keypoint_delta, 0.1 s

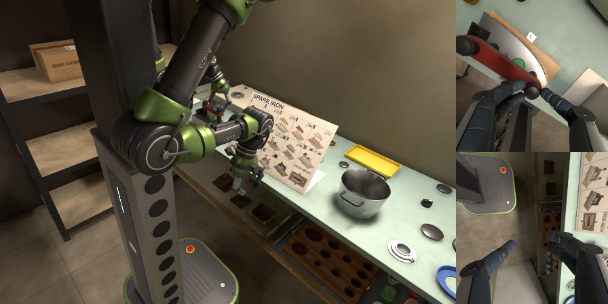R 97 611 668, 22 95 22, 67 -31 67, 49, tips 0 -34 146, 12 32 147, -12 32 147. L -14 629 1240, -1 100 0, 97 1 -26, 23, tips 0 22 145, 12 -19 146, -12 -18 146. Base. Camera 775, 3 59 81, 100 -4 0

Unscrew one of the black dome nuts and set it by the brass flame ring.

R500500500497501497503499503t500500500i500500500m500500500 L500500501487499478514500520t500500500i500501500m500500501 B500500500
